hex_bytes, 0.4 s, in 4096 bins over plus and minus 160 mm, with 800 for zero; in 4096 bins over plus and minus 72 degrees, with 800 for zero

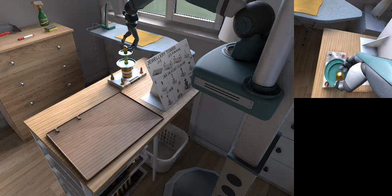R -135 473 1151, -63 77 -8, 74 63 22, 36, tips 15 21 124, 24 72 126, 6 72 125. Base. Camera 1534, 0 61 79, 100 0 0

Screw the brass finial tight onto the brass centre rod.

8197F8821815697459A01800800800800800800800800800800800800
